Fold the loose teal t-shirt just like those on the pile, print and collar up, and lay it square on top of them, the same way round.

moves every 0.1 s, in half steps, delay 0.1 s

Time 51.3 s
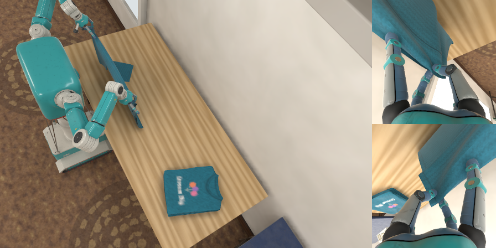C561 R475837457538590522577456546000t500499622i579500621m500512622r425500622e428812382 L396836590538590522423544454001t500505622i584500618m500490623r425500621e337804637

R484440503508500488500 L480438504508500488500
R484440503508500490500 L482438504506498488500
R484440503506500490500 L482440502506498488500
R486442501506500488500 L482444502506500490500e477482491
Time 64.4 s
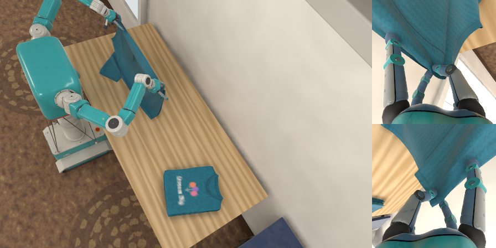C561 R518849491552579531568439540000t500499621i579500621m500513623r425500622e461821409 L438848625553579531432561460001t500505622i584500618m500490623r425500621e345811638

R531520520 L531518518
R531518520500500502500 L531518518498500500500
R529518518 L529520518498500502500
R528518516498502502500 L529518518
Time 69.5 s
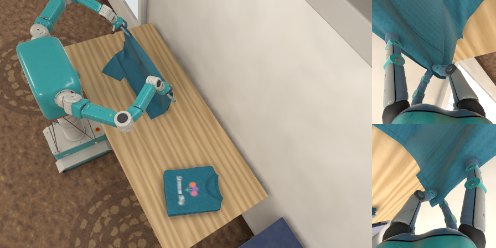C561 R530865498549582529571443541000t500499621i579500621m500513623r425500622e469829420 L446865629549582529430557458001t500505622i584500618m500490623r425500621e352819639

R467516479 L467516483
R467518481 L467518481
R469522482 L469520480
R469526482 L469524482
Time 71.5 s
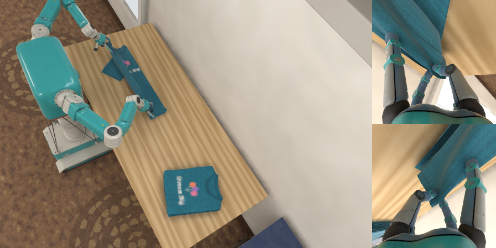C561 R501895481547584528572445542000t500499621i579500621m500513623r425500622e456832399 L417894612547584528428555457001t500505622i584500618m500490623r425500621e341829644

R490506494 L490506494
hold
hold
hold
hold
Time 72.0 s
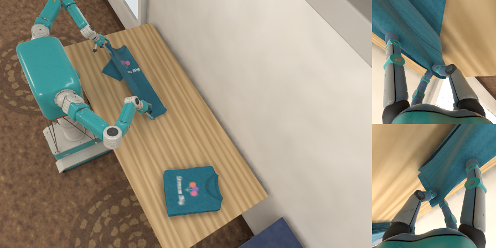C561 R500896480547584528572445542000t500499621i579500621m500513623r425500622e456832398 L416896611547584528428554457001t500505622i584500618m500490623r425500621e341830644

hold
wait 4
R493502495498500502500 L491502496498500502500
R486506491497500505500 L486506493497500503500
R483508489497500505500 L482508492497500505500
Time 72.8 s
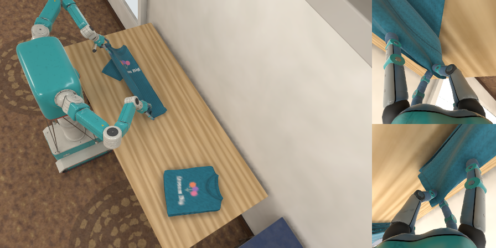C561 R499897479546585527573447543000t500499621i579500621m500513623r425500622e456832398 L415897611546585527427553457001t500505622i584500618m500490623r425500621e341830644

R481510490497500505500 L481508490497500507500
R481512488495500507500 L479512488497500507500
R479514486495500507500 L477514487495500507500e500496500
R476514485495500507500 L477514487495500507500e500500500
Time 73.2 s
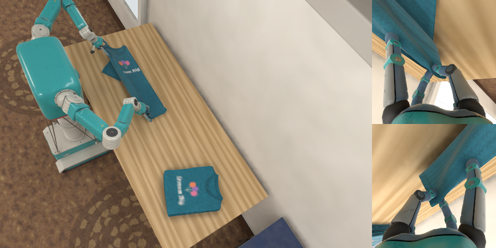C561 R495900477542587525575452544000t500499621i579500621m500513623r425500622e455832397 L411900608542587525425549456001t500505622i584500618m500490623r425500621e341831644

R476516485495500507500 L477514487495500507500e500504500
R476518485496500509500 L475518487496500509500
R476518485496500509500 L474520485496500509500
R474522485493500508500 L474522485494500510500
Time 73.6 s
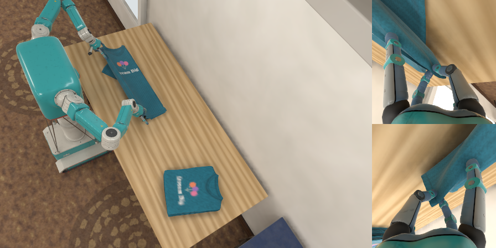C561 R489904474536591522578458546000t500499621i579500621m500513623r425500622e454832396 L405904605536591522422542454001t500505622i584500618m500490623r425500621e341831644

R474522485493500508500 L477520487493500508500
R477522487496500509500 L477520487495500507500
R477520487496500509500 L474522485495500507500
R476520485495500507500 L474520485495500507500
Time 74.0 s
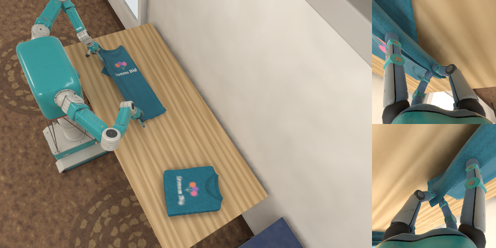C561 R484910471530594518581465548000t500499621i579500621m500513623r425500622e454833395 L400909602531593518420536453001t500505622i584500618m500490623r425500621e341834645

R476518485495500507500 L477518487496500509500
R477516487495500507500 L477516487496500509500
R479514488495500507500 L479514488495500507500
R479512488495500507500 L479512488495500507500
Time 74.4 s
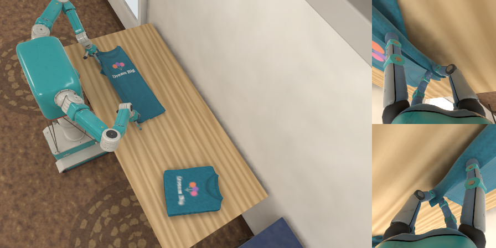C561 R479914468525596515582471549000t500499621i579500621m500512622r425500622e453834395 L395914599525596515418529451001t500505622i584500618m500490623r425500621e341837645

R481510488495500507500 L481512490495500507500
R483510489495502507500 L483510489497500507500
R486508491497500505500 L484508491497500505500
R492502493498500502500
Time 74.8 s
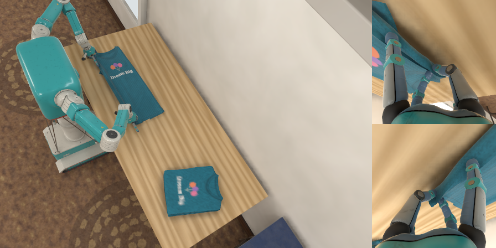C561 R475917465520597512584477549000t500499621i579500621m500512622r425500622e453835394 L391917597520597512416524451001t500505622i584500618m500490622r425500621e341838645

R497498497
hold
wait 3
R498498500
hold
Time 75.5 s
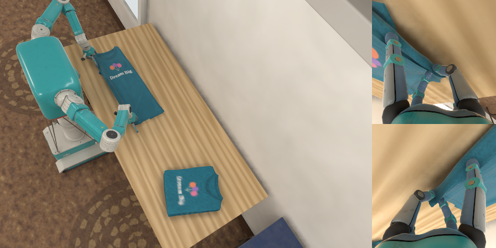C561 R474917465519597511584478549000t500499621i579500621m500512622r425500622e453835394 L391917596520597511416523450001t500505622i584500618m500490622r425500621e341839645

hold
hold
R507490503502500498500 L505488503502500498500
R514480507503500495500 L512480508503500495500
R519474510505500493500 L516474509505500493500
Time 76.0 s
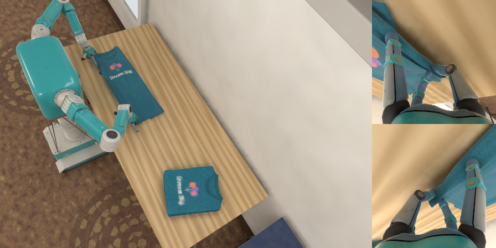C561 R475917465520597512584477549000t500499621i579500621m500512622r425500622e453835394 L391916597521597512416524450001t500505622i584500618m500490622r425500621e341838645

R521472512504500491500 L519472510505500493500
R521470512504500491500 L519472512505500493500
R521470512505500493500 L520470514507500492500
R523468513507500492500 L521468514506500490500
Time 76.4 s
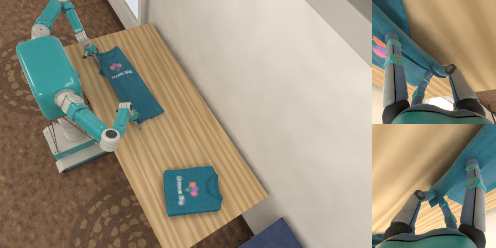C561 R480911468526596515582470549000t500499621i579500621m500512623r425500622e453833394 L395911599525596515418530451001t500505622i584500618m500490623r425500621e340835645

R526466515506500490500 L523466513504500491500
R526466515504500491500 L526466515504500491500
R526464517505500493500 L526464517505500493500
R528462516505500493500 L529462518505500493500
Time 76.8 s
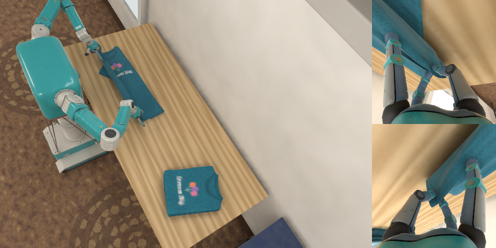C561 R485905471532593518580463547000t500499621i579500621m500512623r425500622e453832395 L401904602532593518420537453001t500505622i584500618m500490623r425500621e339832645

R530460516504500491500 L529460518506500490500e499476496
R531458518506500490500e504488509 L531460518506500490500
R531458518505500493500 L531460518505500493500
R531458518505500493500 L533460519505500493500
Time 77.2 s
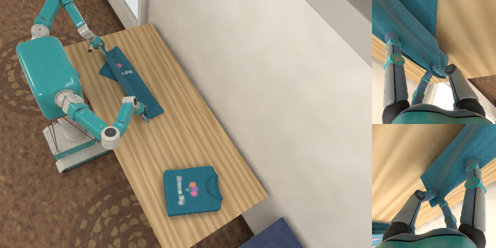C561 R492896475537590522578457546000t500499621i579500621m500513623r425500622e454830396 L408896607538590522423544454001t500505622i584500618m500490623r425500621e339827644

R531458520504500491500 L535458521504500491500
R535458519504500491500 L535458521505500493500
R535458521505500493500 L535458521505500493500
R535460521505500493500 L537460520505500493500
